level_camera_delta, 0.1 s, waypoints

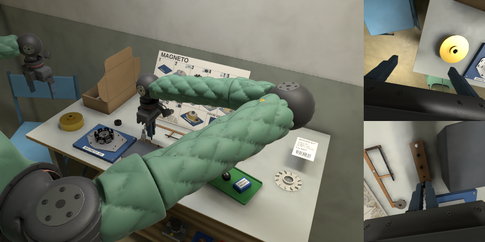R -103 739 923, 0 100 -1, -47 -1 -88, 7. L -564 668 1090, 0 100 0, 90 0 -43, 110. Base. Camera 818, 1 59 81, 100 -2 0

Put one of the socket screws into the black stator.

R480429501500468501493 L499500500500500500500 B500500500
